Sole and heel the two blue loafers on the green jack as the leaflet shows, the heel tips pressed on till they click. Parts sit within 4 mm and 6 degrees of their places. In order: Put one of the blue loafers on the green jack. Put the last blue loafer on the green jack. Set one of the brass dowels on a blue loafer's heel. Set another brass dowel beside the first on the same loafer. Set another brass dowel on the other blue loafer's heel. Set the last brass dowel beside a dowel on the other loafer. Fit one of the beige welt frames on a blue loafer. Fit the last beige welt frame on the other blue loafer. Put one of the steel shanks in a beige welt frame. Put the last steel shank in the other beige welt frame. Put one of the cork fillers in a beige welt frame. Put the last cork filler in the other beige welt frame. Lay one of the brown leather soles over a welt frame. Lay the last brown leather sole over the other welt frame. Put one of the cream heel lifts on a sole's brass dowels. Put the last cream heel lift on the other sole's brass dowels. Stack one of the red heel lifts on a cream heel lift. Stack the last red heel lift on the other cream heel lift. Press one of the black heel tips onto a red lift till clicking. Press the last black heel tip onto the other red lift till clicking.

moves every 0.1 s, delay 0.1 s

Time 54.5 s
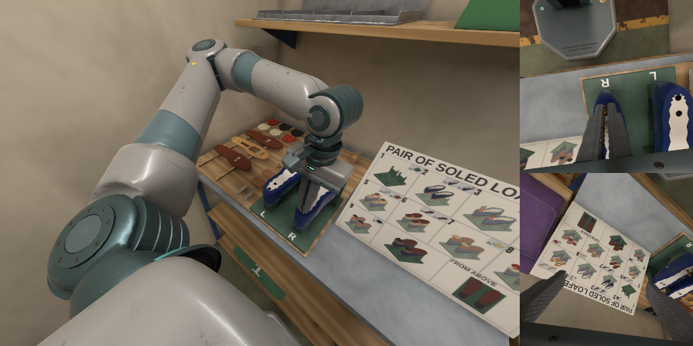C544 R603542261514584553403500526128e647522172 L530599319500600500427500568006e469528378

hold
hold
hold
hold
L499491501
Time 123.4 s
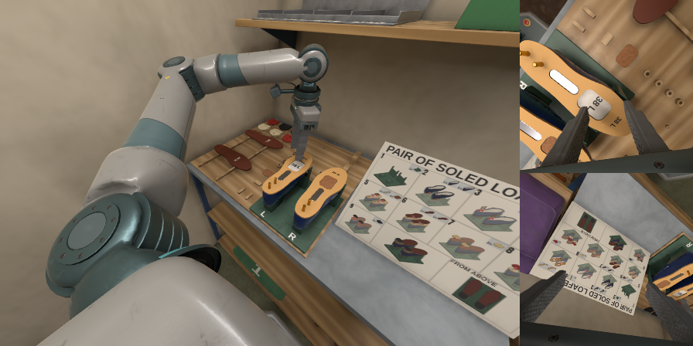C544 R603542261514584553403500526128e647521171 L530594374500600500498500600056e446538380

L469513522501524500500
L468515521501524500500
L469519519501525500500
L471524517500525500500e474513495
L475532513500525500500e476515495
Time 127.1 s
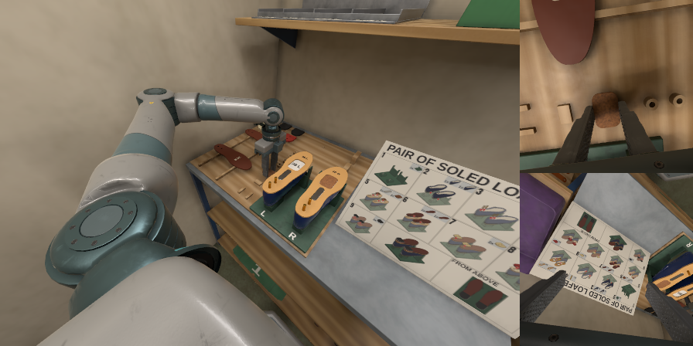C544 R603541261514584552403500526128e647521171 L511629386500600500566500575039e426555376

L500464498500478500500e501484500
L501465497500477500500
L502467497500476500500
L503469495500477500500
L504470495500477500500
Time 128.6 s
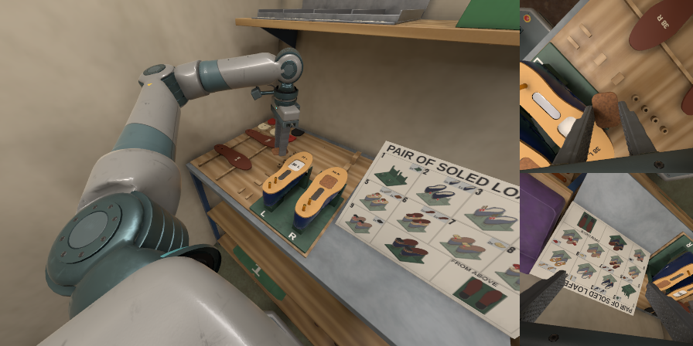C544 R603541261514584552403500526128e647521171 L520595379500600500473500596039e436541378

L521495479500477500500e524490503
L521499477500477500500
L521504476500477499500
L520509477500478499500
L514514482499481499500
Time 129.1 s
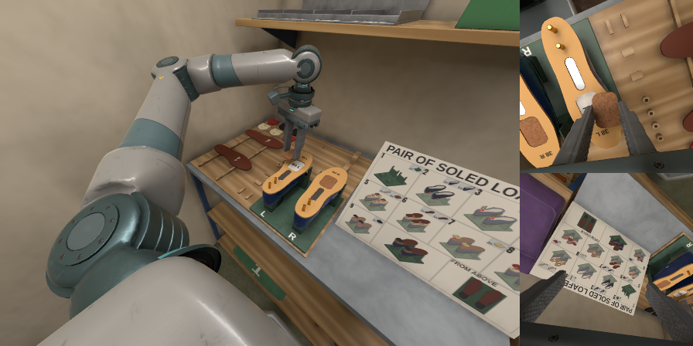C544 R603542261514584553403500526128e647521171 L530594369500600500440500580039e447537380

L508516488499485500500
L503512494500490500500
hold
L500502499
hold
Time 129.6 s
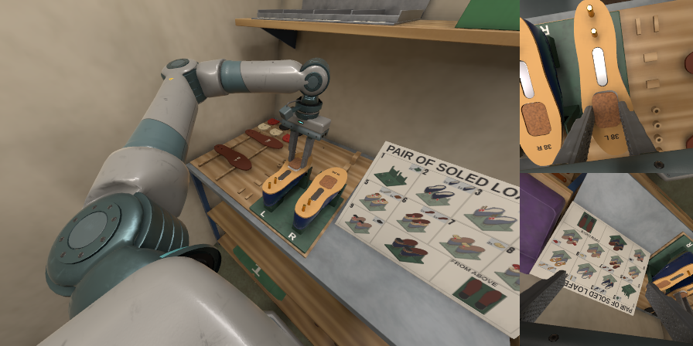C544 R603542261514584552403500526128e647521171 L533599366500600500427500568039e450539380

hold
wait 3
L498499500
hold
hold
hold
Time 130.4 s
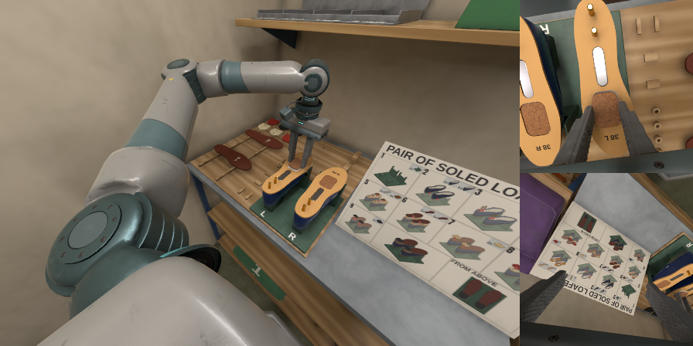C544 R603542261514584553403500526128e647521171 L533599366500600500427500568039e449539380

hold
L499500499
L499501499
L499503499
L499505499
L499505499
hold
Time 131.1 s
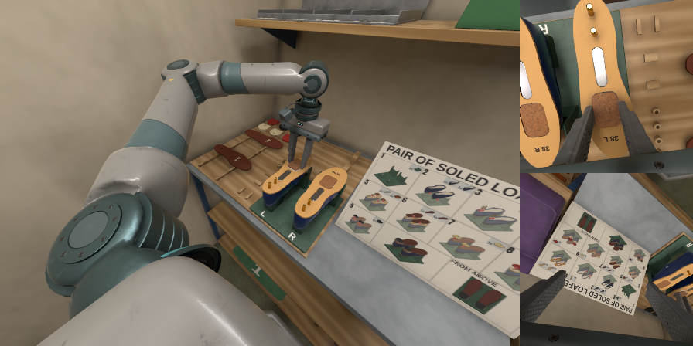C544 R603542261514584553403500526128e647521171 L533601366500600500427500568039e449540380

hold
hold
L500498500
L500497500
hold
L499499499500500500510
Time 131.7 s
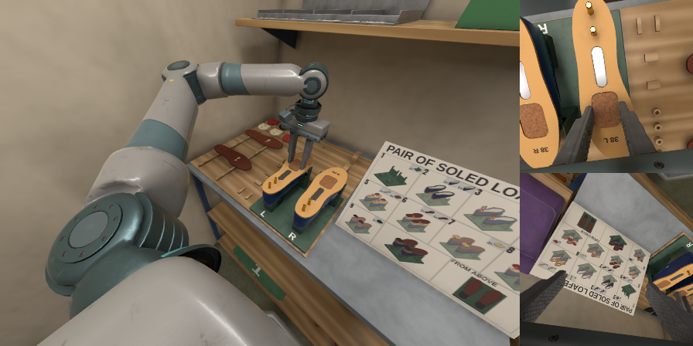C544 R603542261514584553403500526128e647521171 L533601366500600500427500568039e449540380

L499500499500500500505
hold
hold
L499497500500501500500
L497490502500504500500
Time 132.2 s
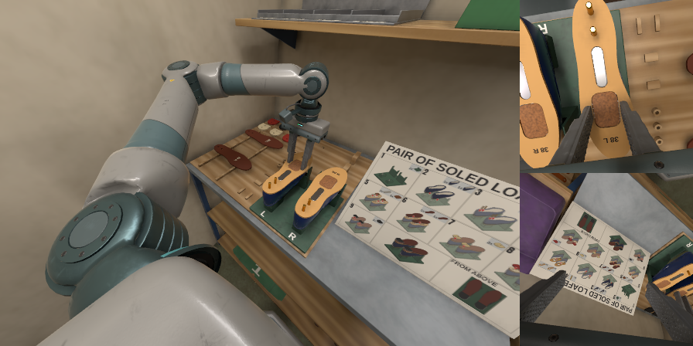C544 R603542261514584553403500526128e647521171 L533601366500600500427500568044e449540380

L492483505500507500540
L481481515500512500500
L469484524500516500500e469497495
L461490531500520500500
L457495533500522500500
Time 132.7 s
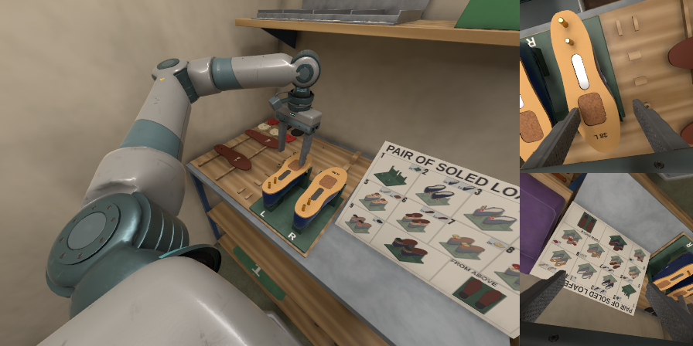C544 R603542261514584553403500526128e647521171 L525595373500600500440500580084e440538379

L458501532500523500500
L459504531500523500500
L460507529500523500500
L460509528501523500500
L461512527501524500500
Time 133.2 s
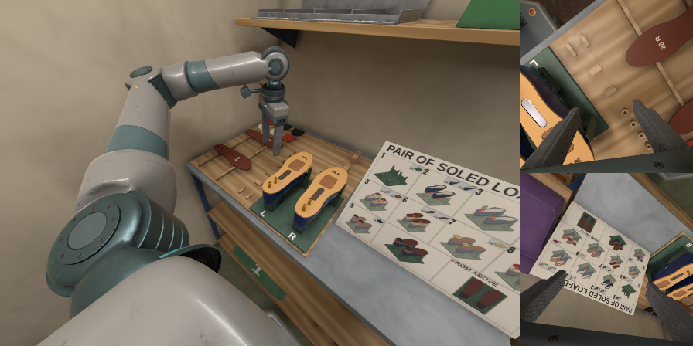C544 R603541261514584553403500526128e647521171 L509596385500600499467501594084e427542376

L462514525501524500500e472510490
L463516524501524501500e472507489
L463517524501524501500
L463518524500524501500
L463518524500523500500
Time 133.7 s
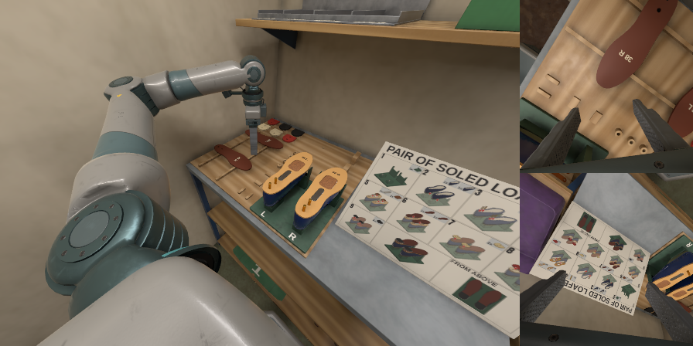C544 R603542261514584553403500526128e647521171 L492604397500600500505500600084e412548370

L463518524500523500500
L463518524501523500500
L463517526501523500500
L463516527501522500500
L463515529501522500500
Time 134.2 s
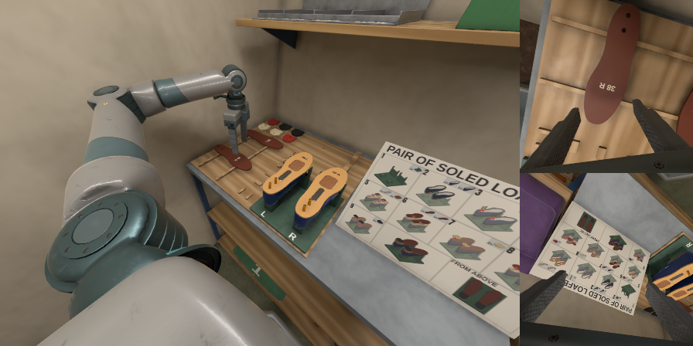C544 R603542261514584553403500526128e648521171 L478611407500600500535500594084e405551366

L463514530500521500500
L466512529500519500500
L469511527501516500500
L477512521501513501500
L484512514501510501500
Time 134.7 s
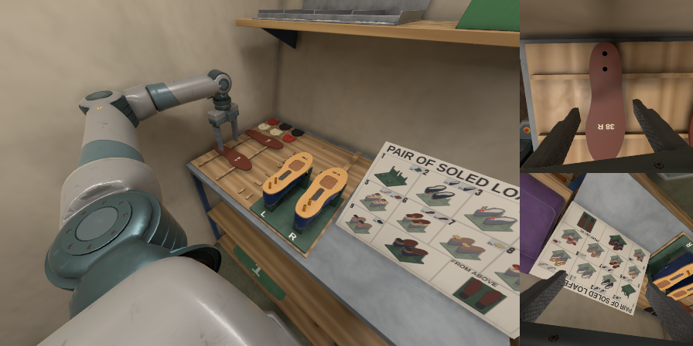C544 R603542261514584552403500526128e648521171 L464617419501600499559500580084e400553363

L492509507
hold
hold
hold
hold
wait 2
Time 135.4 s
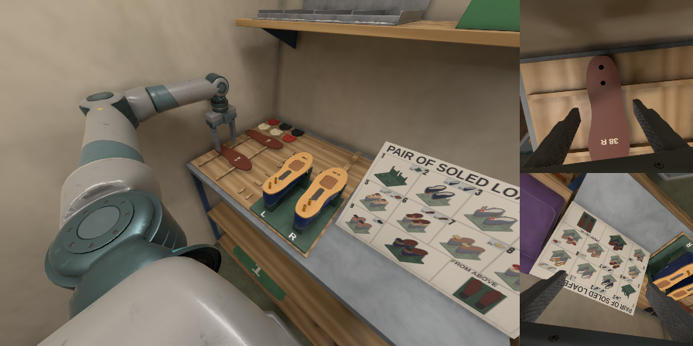C544 R603542261514584552403500526128e648521171 L461620422500600500565500576084e400554363

L501498498
hold
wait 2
L500507498
L500515498
L500521498
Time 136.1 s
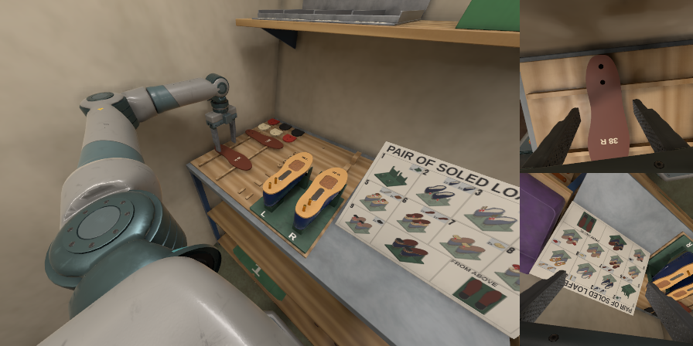C544 R603542261514584552403500526128e648521171 L461622422500600500565500576084e400554363

L500521499
L500518499
L500514499
hold
hold
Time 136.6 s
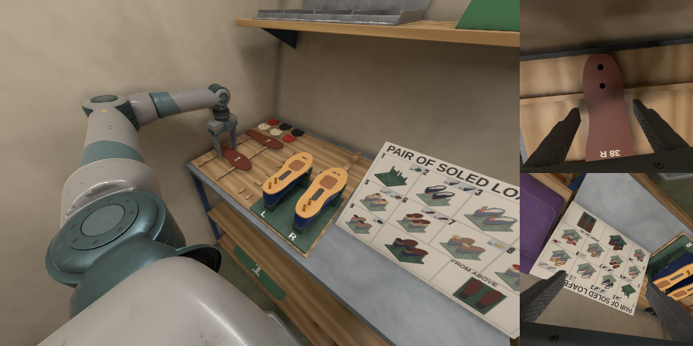C544 R603542261514584552403500526128e648521171 L461630422500600500565500576084e400556363

L500500499
L500499499500500500471
hold
hold
hold
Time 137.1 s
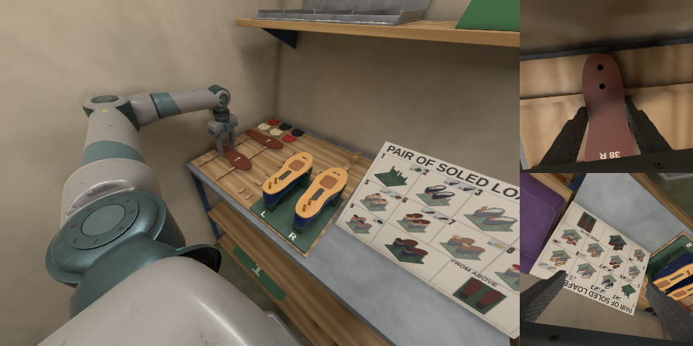C544 R603542261514584552403500526128e648521171 L461630422500600500565500576060e400556363

L501497498
L504486494500497500500e500495501
L508473489500494500500e500493500
L517461480500489500500e500491499
L525455471500485500500e504491501
L532454465500482500500e506492504
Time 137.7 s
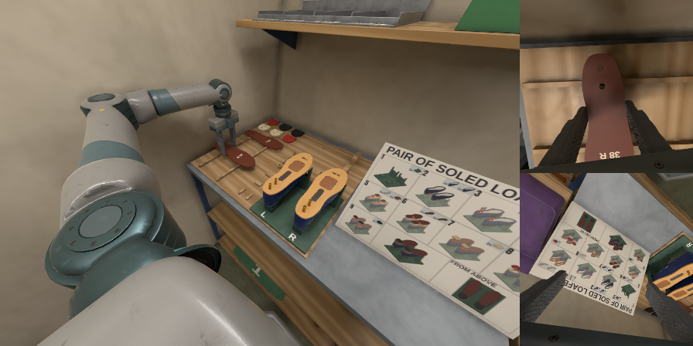C544 R603542261514584552403500526128e648522171 L465623418500600500558500581060e400555363

L535456462500481500500e510490506
L537460462500480500500
L537463462499480500500
L537466462499479499500
L538468463499479499500
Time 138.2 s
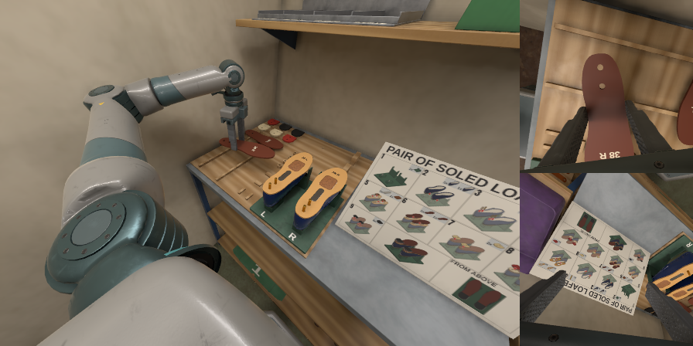C544 R603542261514584552403500526128e648521171 L479605403500600501533499594060e403550365

L538471464499479499500
L540474465499479500500
L541477465499479500500e533486515
L543480465500479500500e536485515
L544484466500479500500e538483514
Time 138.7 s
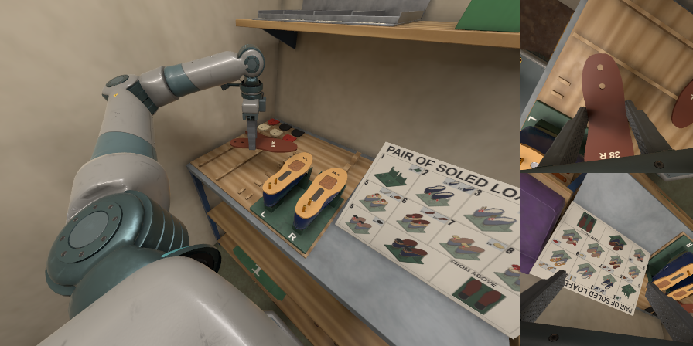C544 R603542261514584552403500526128e647521171 L498593387500600500499500600060e416544372

L545488466500479500500
L546491466500478499500
L547494464500478499500
L546497462500479499500
L545499460499479499500e547488509
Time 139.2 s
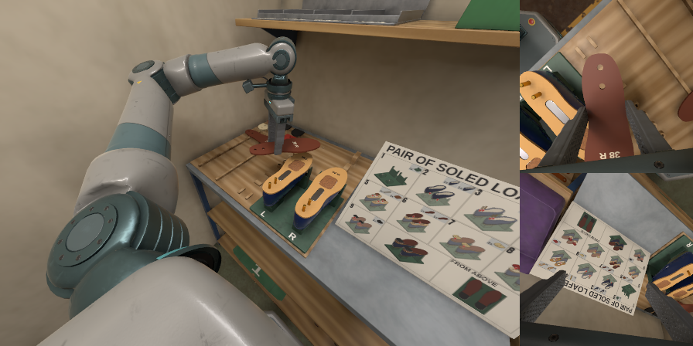C544 R603542261514584552403500526128e647521171 L516590375500600501471499596060e430539376

L541499456499479499500e547486506
L538499453499479499500
L533498450500480499500
L529498447500481499500
L525497446500482500500
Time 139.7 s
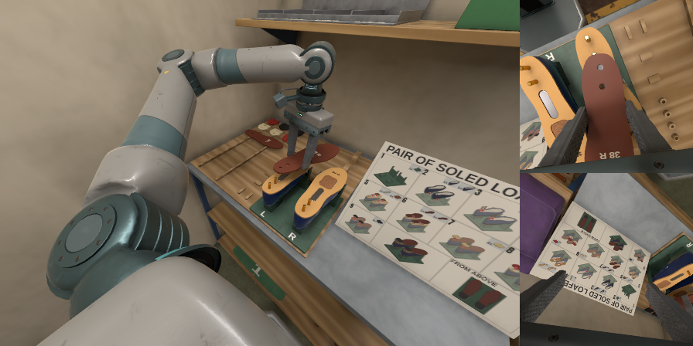C544 R603542261514584552403500526128e647521171 L533590353500600501442499581060e453532379

L522498446499483500500
L518500449499485500500e539486496
L514503456499487499500
L509508468500490499500
L504512481500493499500
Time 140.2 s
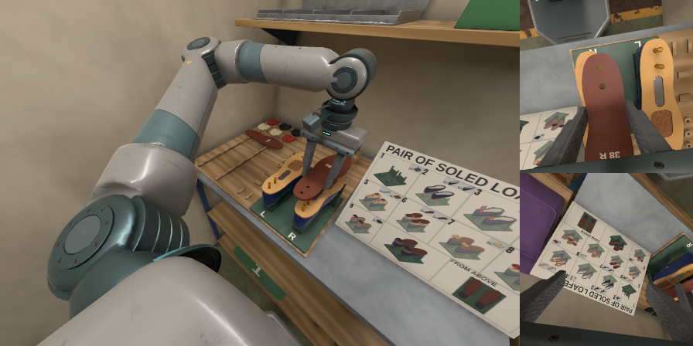C544 R603542261514584553403500526128e647521171 L541590335500600500427499568060e467528378

L501510491
L500505497499498500500
L499501499
hold
hold
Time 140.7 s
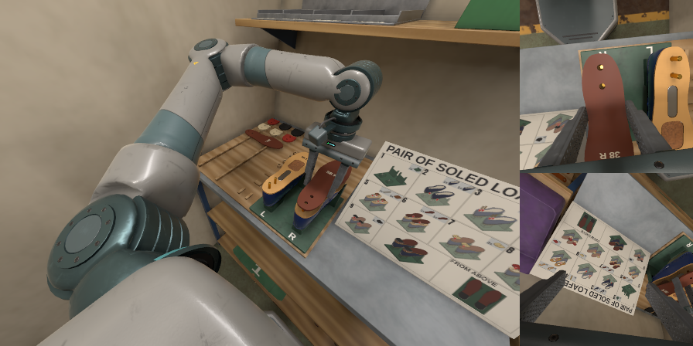C544 R603542261514584553403500526128e647521171 L542594332500600500423500564060e471528378

hold
hold
L498499500
hold
L498500500
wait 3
L498501500
L498503500
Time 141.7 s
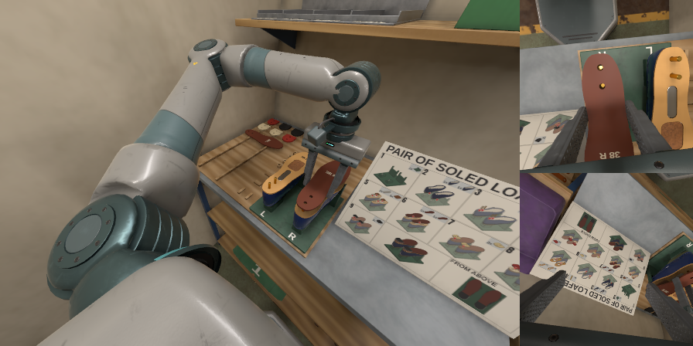C544 R603542261514584553403500526128e647521171 L541594332500600500424500564060e470528378

L498505500
L499506500
L499506500
L499506500
L499506500
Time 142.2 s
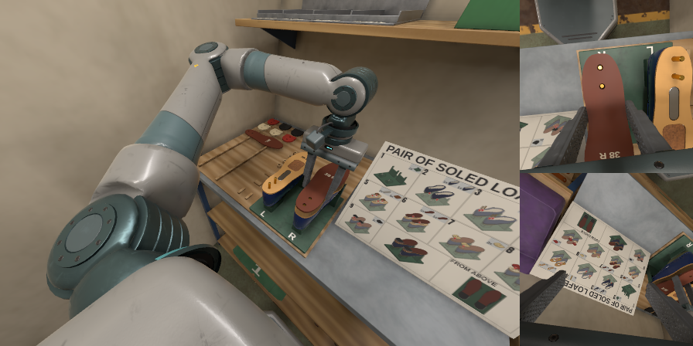C544 R603542261514584553403500526128e647521171 L541597332500600500424500564060e470530378

L499507500
L499507499
L499506499
L499506499
L499506500
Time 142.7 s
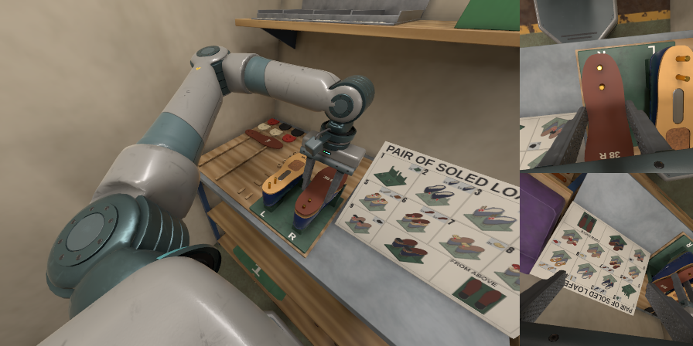C544 R603542261514584553403500526128e647521171 L541600332500600500424500564060e471532379

hold
L499502500500499499500
L499500499500499500500
hold
hold
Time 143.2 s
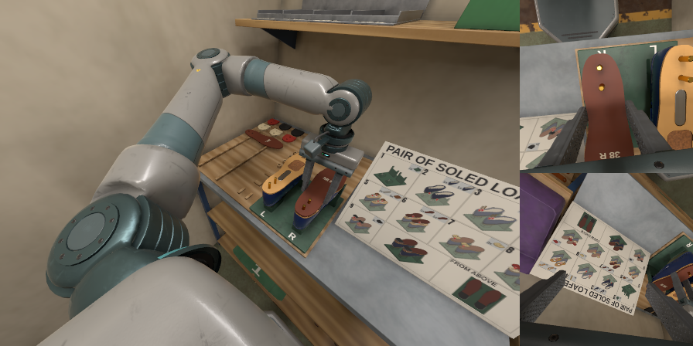C544 R603542261514584553403500526128e647521171 L541601332500600500423500564060e470533379

hold
L499500500500500500516
hold
hold
hold
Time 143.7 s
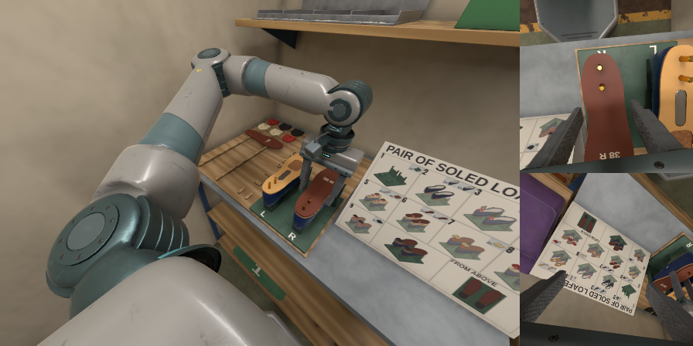C544 R603542261514584553403500526128e647521171 L541601332500600500423500564076e471533379

L498494501500501500500
L497485504500504500500
L495476514500507500508
L491472529500512500500
L487474542500515500500
L484478551500516500500e464500501
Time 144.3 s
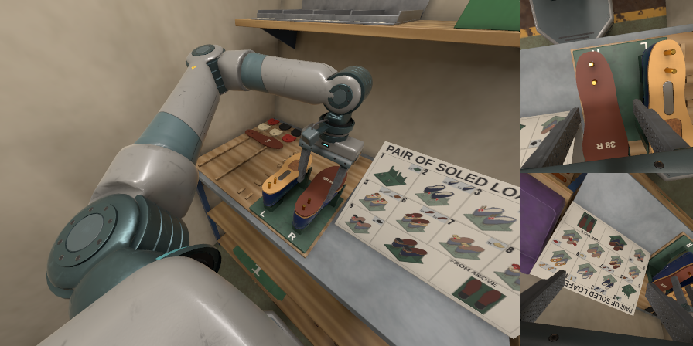C544 R603542261514584553403500526128e647521171 L540595336500600500428500569084e467531379

L483483553500517500500
L482487553501518500500
L482491553501519500500
L481495552501519500500
L480501551501519500500
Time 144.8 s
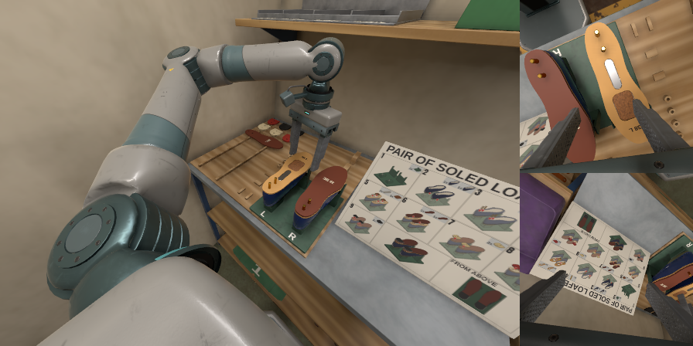C544 R603542261514584553403500526128e647521171 L533588360500600499450501587084e450534379

L478507550501519500500
L477513548501520500500e476513499
L477517547501520500500
L477521545501521500500
L478522545501521500500
